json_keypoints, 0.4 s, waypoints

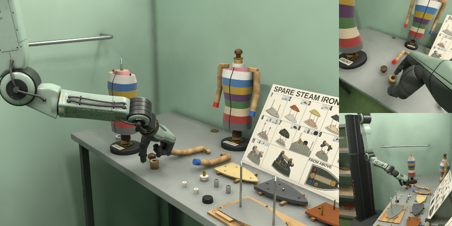R 479 160 55, -23 34 -91, 82 57 0, 28, tips 19 24 149, 20 89 150, 8 52 89, -14 49 80. Base. Camera 410 -1238 598, 9 96 -27, 99 -10 -2
{"arm": {"points": [506.3, 119.6, 164.4, 459.1, 146.2, 54.7, 498.6, 173.4, 54.8], "thumb": [19.2, 23.5, 149.0], "index": [19.7, 88.8, 150.1], "middle": [8.0, 52.5, 89.3], "ring": [-13.7, 48.7, 79.5]}, "base": [0.0, 0.0, 0.000]}

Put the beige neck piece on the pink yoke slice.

{"arm": {"points": [515.6, 133.3, 151.7, 468.2, 159.8, 42.0, 508.1, 187.2, 42.1], "thumb": [19.3, 23.3, 149.0], "index": [19.6, 89.0, 150.1], "middle": [8.0, 52.5, 89.4], "ring": [-13.6, 48.7, 79.6]}, "base": [-0.1, 0.0, 0.000]}
